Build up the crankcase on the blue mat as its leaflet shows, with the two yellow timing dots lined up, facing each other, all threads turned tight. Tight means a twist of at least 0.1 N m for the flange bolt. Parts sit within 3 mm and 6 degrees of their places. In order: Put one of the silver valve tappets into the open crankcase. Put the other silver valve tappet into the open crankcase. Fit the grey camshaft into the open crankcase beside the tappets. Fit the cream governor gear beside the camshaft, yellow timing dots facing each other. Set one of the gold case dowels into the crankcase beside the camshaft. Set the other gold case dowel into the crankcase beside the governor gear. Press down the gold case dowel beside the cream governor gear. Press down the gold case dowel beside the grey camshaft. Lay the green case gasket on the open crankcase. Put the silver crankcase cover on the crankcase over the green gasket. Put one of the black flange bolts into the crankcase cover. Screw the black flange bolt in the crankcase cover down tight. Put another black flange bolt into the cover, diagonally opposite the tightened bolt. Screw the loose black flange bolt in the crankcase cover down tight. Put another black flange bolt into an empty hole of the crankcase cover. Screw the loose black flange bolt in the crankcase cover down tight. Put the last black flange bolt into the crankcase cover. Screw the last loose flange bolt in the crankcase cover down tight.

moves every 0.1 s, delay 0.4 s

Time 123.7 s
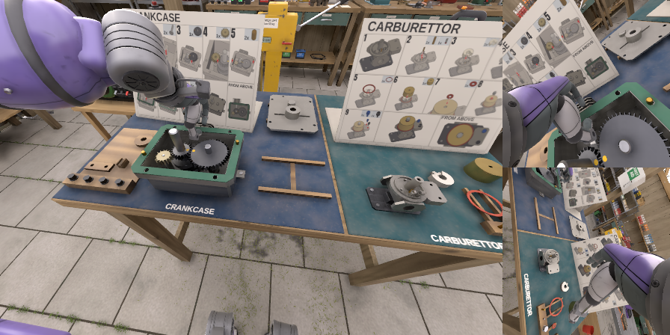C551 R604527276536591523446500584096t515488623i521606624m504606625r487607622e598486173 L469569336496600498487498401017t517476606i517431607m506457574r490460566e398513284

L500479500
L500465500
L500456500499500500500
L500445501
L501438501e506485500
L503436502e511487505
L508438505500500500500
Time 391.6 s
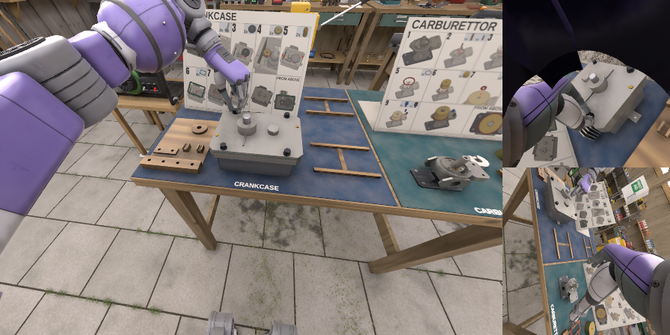C551 R604529276536591523446500584096t515488623i521606624m504606625r487607622e598486173 L490563355506600497412507547001t517465624i516442625m507455563r490457556e437526306

L500499499500486500500t500501500i499498500
L500500499500478500500t500502500i499498500e468500491
L499500500500463500500t500503500i499496500
L499500500500450500500t500503499
L499499499500447499500m500500502r500501502
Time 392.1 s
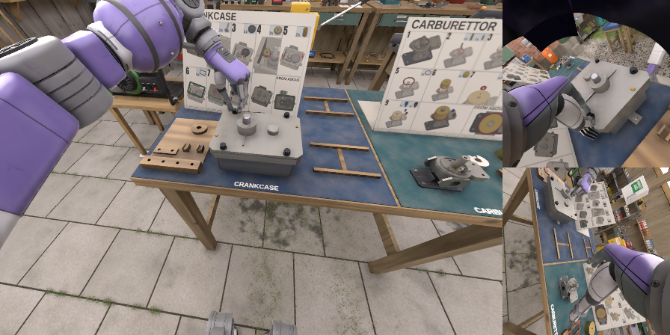C551 R604529276536591523446500584096t515488623i521606624m504606625r487607622e598486173 L490563355505600498409506541004t517467625i517441626m507455563r490457556e435526305

L500499499500452499500t499501500m500502504r500501505e470484482
Re501500500 L500500499500455499500i500499500m500501508r500503506
L501500499500455500500m500501504r500502506
L500502499500456500500r500501505
L501498500500454500500m499500502r500500504
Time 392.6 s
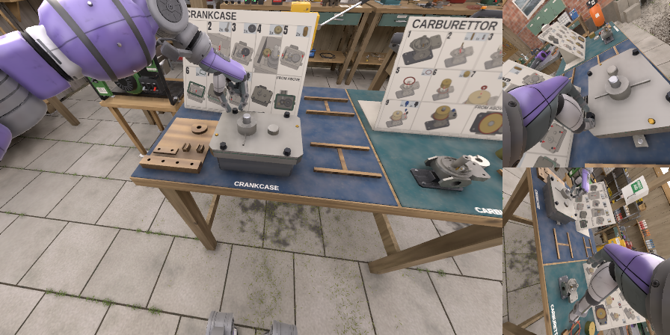C551 R604529276536591523446500584096t515488623i521606624m504606625r487607622e598486173 L490563355505600501404505473009t516470624i516437625m507455563r490457556e414525297

L501500500500449500500m499499503
L501499501500445500500
L501499501500443500500m500500502
L501500501500440500500m500500502e553492520
L501501500500441501500
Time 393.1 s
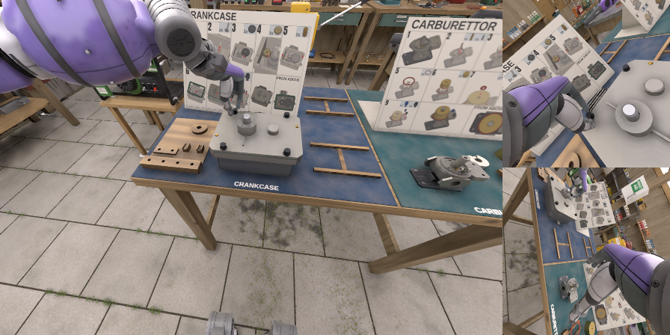C551 R604529276536591523446500584096t515488623i521606624m504606625r487607622e598486173 L490563354502600504454504411010t515471625i516436625m507456569r490460565e411517295

L501501499499441501500m500500502e560485511
L501502499499440501500e565474504
L500499500500453501500e552479500
L501498499500476501500
hold
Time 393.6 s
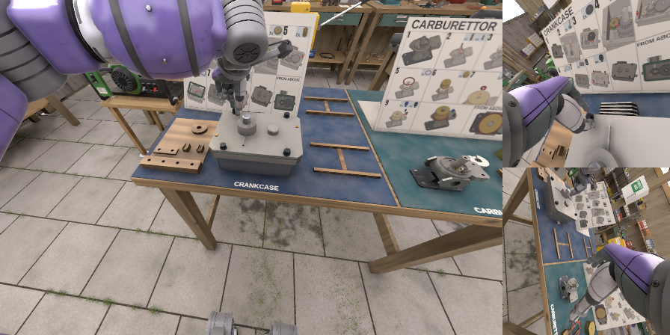C551 R604529276536591523446500584096t515488623i521606624m504606625r487607622e598486173 L490563355499600505552505415010t515471625i516436626m506456573r490460566e433514304

L499500500500499500500
L500501500
hold
Lt500494500i500505500
hold
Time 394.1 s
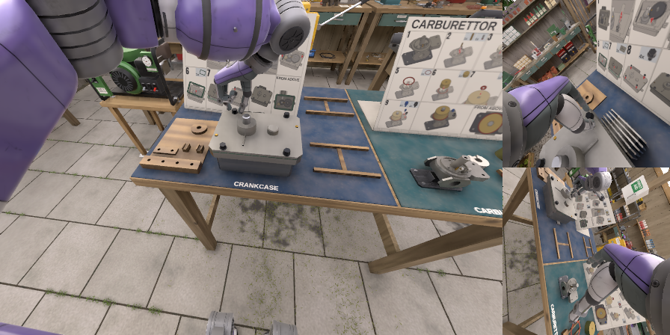C551 R604529276536591523446500584096t515488623i521606624m504606625r487607622e598486173 L490563354496600502593505464010t515471625i516436626m506456574r490460566e453507305

L500501500t500494500i500505500
L500501500500501500500t500494500i501506500
L500500500500502500500t500497499i500504499
L500500500500502500500t501491496i502510496m500500498r500500499
L500500500500502500500t501484494i502516494m500500497r500500497
